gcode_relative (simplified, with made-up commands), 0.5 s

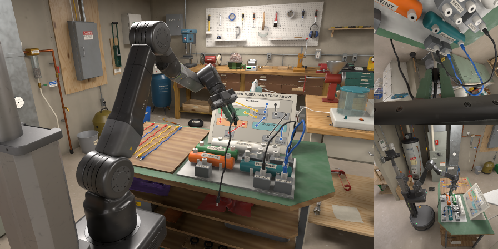R 542 -252 1114, -35 -59 -73, 71 -67 21, 13. Base. Camera -433 -467 1445, 86 37 -33, 39 -92 -2

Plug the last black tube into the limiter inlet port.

G91 G1 X44.0 Y-81.0 Z-35.2 A3.5 B5.9 C0.4 S0.0
